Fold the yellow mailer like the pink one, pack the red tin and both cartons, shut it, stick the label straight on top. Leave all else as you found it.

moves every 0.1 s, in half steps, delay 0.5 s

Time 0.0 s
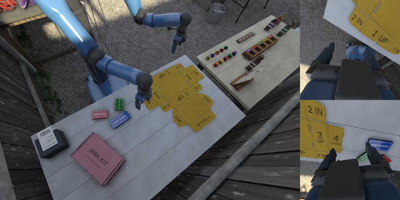C564 R508694339500600500443500418094e443648383 L570690450500600500443500418094e500654483

hold
B501502498
B505509493
B511518485
B517526478
B522533472
B526539468
B529543463
B531546460
B533548458
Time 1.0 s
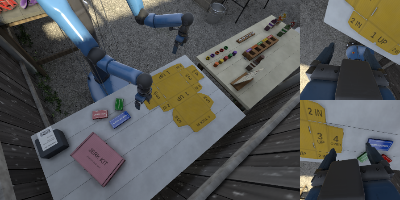C564 R509694338500600500440500420094e447648385 L575690447501600500440500420094e508654482

B533548458
B532547459
B530545461
B528541464
B524536469
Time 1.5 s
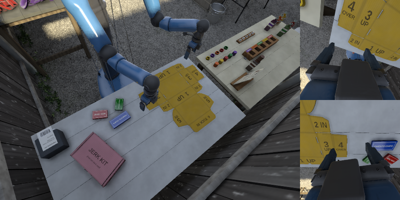C564 R518694335500600500429500430094e462648390 L599690433500600500429500430094e537654478

B519530475
B514522481
B509514487
hold
hold
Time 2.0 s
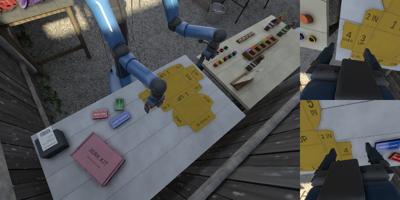C564 R525694331500600500420500440094e475648393 L618691417500600500420500440094e560654471

hold
hold
hold
hold
hold
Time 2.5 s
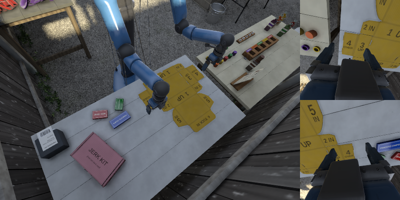C564 R527694329500600500417500444094e482648394 L625691410500600500417500444094e572654466

hold
hold
R505506506500500500460 L491504491500500500460
R518518513501500497460 L482514478500500500460
R532536524503500496460 L469528460500500500460
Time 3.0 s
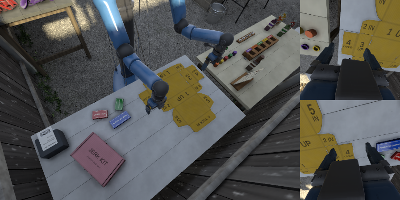C564 R527694329500600500417500444094e481648394 L624690410500600500417500444094e571654466

R546550533503500496500 L455540446500500500460
R553558538504502494500 L448546436500500500462
R554562540504502494460 L444548432
R545560536502500495472 L443548430
R533554526 L444548432
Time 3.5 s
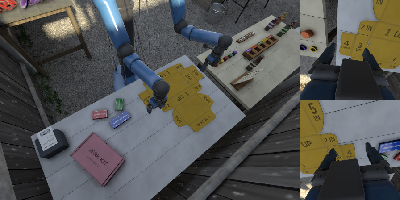C564 R529697331501600501417501444094e482649394 L621693407500600500417500444081e570654465

R519542515501500497500 L447548435498502501500
R506530504 L451550442
R500514500 L467552461
R500502500 L486552480
L496546496
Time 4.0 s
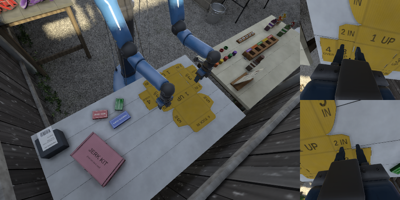C564 R542714341505600503417506445036e486649398 L607706389500600501417500444036e566652458

L500538500
L501532502
L500524500
L499526503
hold
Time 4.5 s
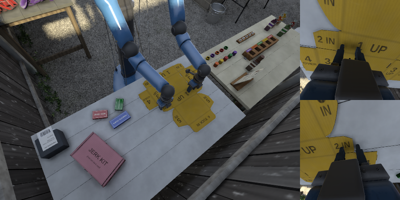C564 R544719342506600504417507445036e487648398 L598720377500600500417500445036e564648449

L499526503
R503504496
hold
hold
R504504494
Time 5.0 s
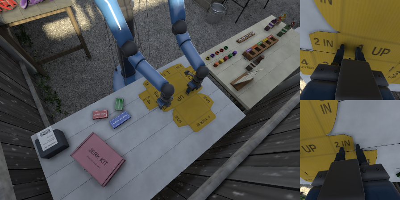C564 R544718343506600503417507445036e487648398 L598723378500600499417500445036e564646447

R505506493
R505504493
hold
hold
R502516495 L498530501
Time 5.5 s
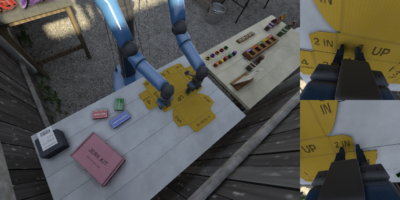C564 R544719342506600503417507445036e487648398 L598723378500600500417500445036e564646447

R502526495 L500536500
R501528493
R502528490
R507520492
R509510496
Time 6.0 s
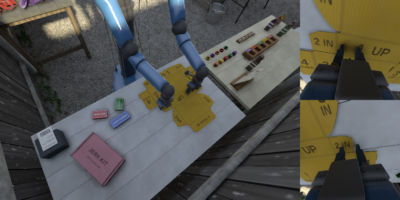C564 R544720342506600503417507445036e488647397 L598723378500600500417500445036e565646447

R516510501
R522510504
R523508506 L498536501
R521506505
R514502502
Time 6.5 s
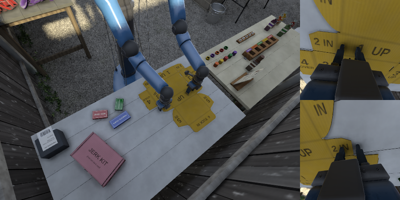C564 R543724342506600503417507445037e489646396 L598723378500600500417500445036e565645446

R514496502
R514486502503500496500
R518478504504500496500
R523470506505500493500
R530462512508498489500
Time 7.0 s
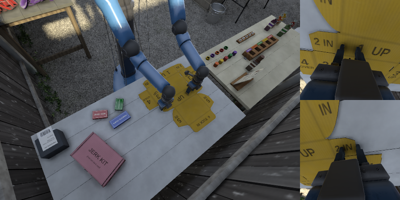C564 R546723343505600503417506445038e490646397 L598723378500600500417500445036e565646446

R544460521513498485500
R557462530516500479500
R571476538518500473500
R577498542520500472500
R577526542517498476500
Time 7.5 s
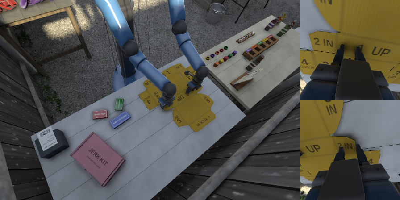C564 R547716344508600504417509445039e489647398 L598723377500600500417500445036e565646446

R571550538515498481500
R557572530511500486500 L501536502503500501500
R547568521
R536544513502500495500
R525530510
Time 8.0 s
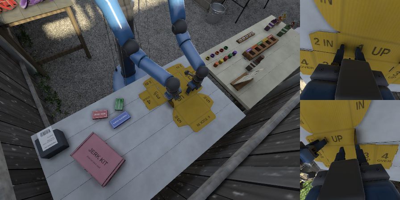C564 R563704355528594518422533447034e491646398 L598723377501600499417500445036e565645446

R513508507 L501536502
R501486506499498498540
R496476513496486496540
R494476523490470494540
R496488524486458489536
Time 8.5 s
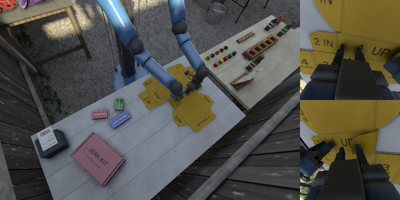C564 R573717361534591522424541449036e496643398 L598723377500600500417500445036e565646447

R500504522482450487500 L501534502
R502510521480446487500 L501520502
R502510521482446487500 L502502504
R500508522481446485500 L513472509499500503500
R497504526479446486500 L530444521
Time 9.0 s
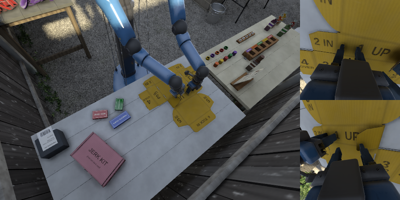C564 R572711366535591522435540435066e492648403 L598723377500600500417500445036e565645446

R495502530479446486500 L554450540497500504500
R496502529481448485500 L574474555496500504500
R498504528481448485500 L579494555496500506500
R499506525479446486500 L569508544496500506500
R497508526479448486500 L541520524
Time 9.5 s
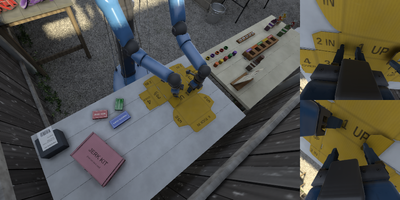C564 R571713372536591523482531407081e488653409 L600719378499600500417499445036e564648449

R495510525482452487500 L511528508
R494524519487464491500 L498518501
R496538511493480495500 L497504499
R498542505496492497500
R500538500499498498500
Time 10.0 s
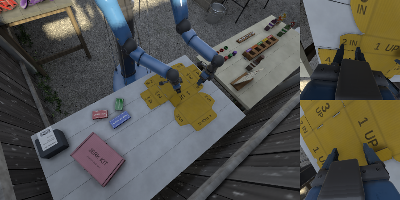C564 R571714380536590524534511407080e485656413 L618715391494600496417493445036e572649456

R499532498
R496534497
R495536498
hold
R495536498
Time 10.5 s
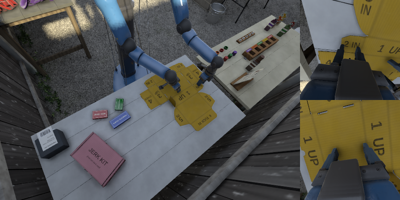C564 R570722384537590524555500417080e484657415 L618719391495600496417493445036e573648456

hold
hold
hold
L505506493
L506508490
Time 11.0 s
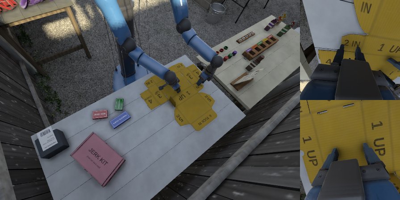C564 R570722384538589525556500417081e484657415 L618718392495600496417493445036e573648456

L506506490
hold
hold
hold
L509508500
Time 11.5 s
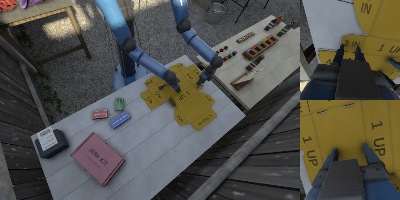C564 R570722384538589525556500417081e484657414 L618718392495600496417493445036e573648456

L518512504
L520520504
L517526503
L512528501
L505524497500498500500
L499514494
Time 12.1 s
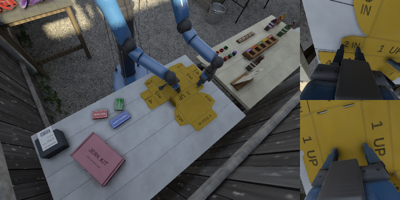C564 R570722384538589525556500417081e484657414 L619719392495600496417493445036e574647455

L497510490
L491510487
L485510483
L485508483
L483506484
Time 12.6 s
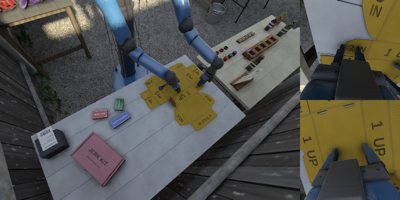C564 R570722384538589525556500417081e484657414 L622724393495600496417493444036e576646455

R497536499 L484502486
L485496487
L487486487498500505500
L484480486497500508500
L479472484496500511500
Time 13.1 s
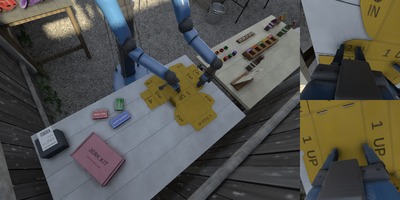C564 R570722384537589525555500417081e484657414 L620724392496600496417494444039e575646454

L472466480495500512500
L461464470489500519500
L447466462486502525500
L435480454483502529500
L428500449484500530500
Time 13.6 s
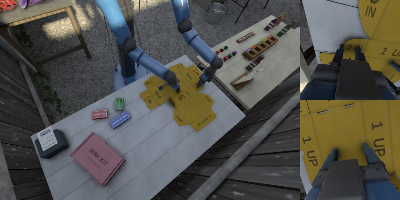C564 R569722383537590524555500417081e484657414 L619719391495600496417493444039e574647455

L428528449485500528500
L435552454487500522500
L450570462492500515500
L463566467494500510500
L474542475
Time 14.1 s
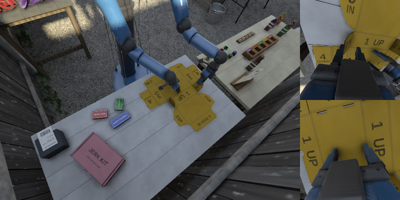C564 R569722383537590524555500417081e484656414 L610706385482598487419478446037e573648455

L481532485
L492508497
L502486513
L507472541502500499500
L509470567504500496500
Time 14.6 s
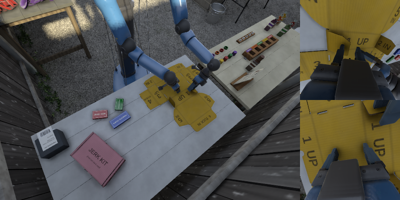C564 R569722383537589525555500417081e484657415 L594714374467592478424460448036e570647452

L512484588508500489500
L521502597512500487500
L542510593512500487500
L563512587511500486500
L576512581512500487500
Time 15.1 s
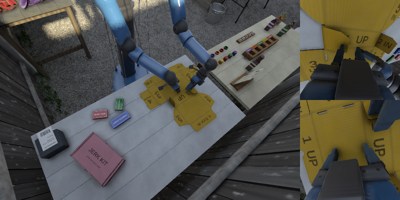C564 R569722383537589525555500417081e484657414 L592712380468592478424461449036e566654460

L582512575512500487500
L584512574511502486500
L580514572511500486500
L568524560510500488500
L553536543507500492500
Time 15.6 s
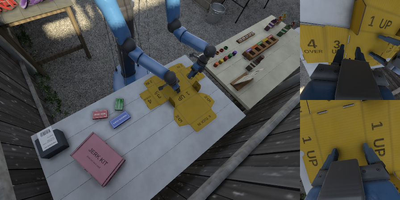C564 R569722383537589525555500417081e484657414 L600711403479597485420474446036e561660473

L530540521504500496500
L513538503
L504530496
L504522496
L503520496
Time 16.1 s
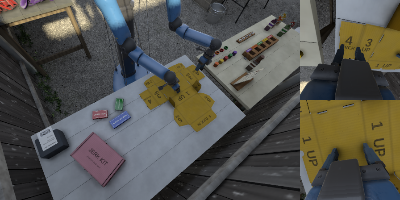C564 R569722383537589524555500417081e484657414 L620715424491599493418488445036e564661478

L503518496
L504512496
L504510496
hold
hold
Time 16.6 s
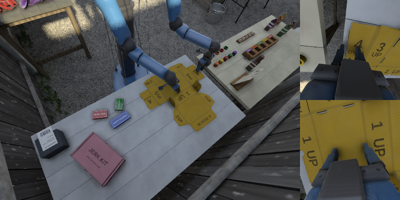C564 R569722383537589525555500417081e484657414 L623723427493600495417491444036e565661479

L502510495
L498510492
L491510487
L485508483
L482508482
L485506483
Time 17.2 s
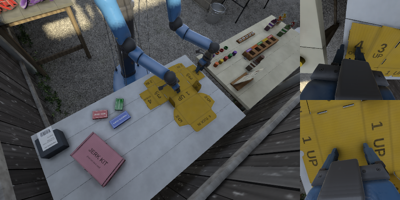C564 R569722383537589525555500417081e484657414 L623724427493600495417492444036e565661479

L488502486
L489496487
L488490486
L486486485
L482482482498500505507
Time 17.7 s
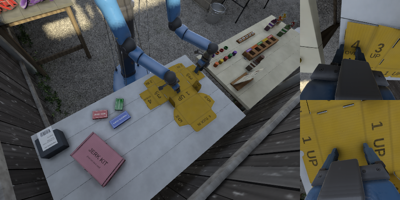C564 R569722383537590524555500417081e484657414 L621724426495600496417493444038e564661479

L479478479497500508500
L475476477495500512500
L471478474492502515500
L471484474492502515500
L476492479493500513500
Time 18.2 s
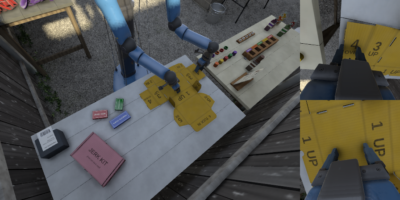C564 R569722383537590524555500417081e484657414 L620720425495600496417494444039e563661479

L488496486
L501496497498502505500
L501492511498512501500
L492490524498524496500
L471502532496538493500
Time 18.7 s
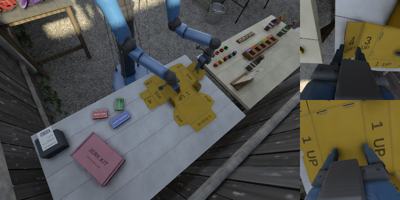C564 R569722383537590524555500417081e484656414 L616711423491599493418489444039e563661478

L453514535496550493500
L443518533496554493500
L441518529496556491500
L438518524497556490500
L436518516497556490520
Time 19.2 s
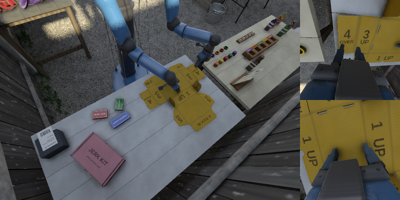C564 R569722383537589525555500417081e484657414 L614707426490599492411488456036e561662481

L434516502498556492500
L430512490500556491500
L428510478502556490500
L427508470503556492500
L426506463503554492500
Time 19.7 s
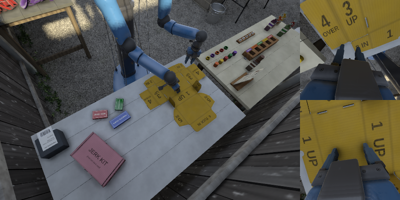C564 R569722383537589525555500417081e484657414 L596711436496600492400496508036e545667494

L427508461503554492500
L434512462501550493500
L445518467502540495500
L471526479501522497500
L495528489
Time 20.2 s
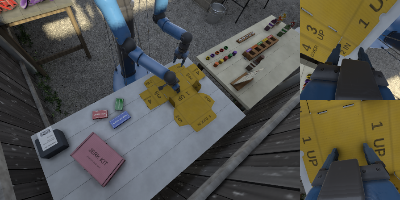C564 R569722383537589525555500417081e484657414 L573713431502600493422506562056e537667504

L504520496
L504508496501500502500
L504504496
hold
hold
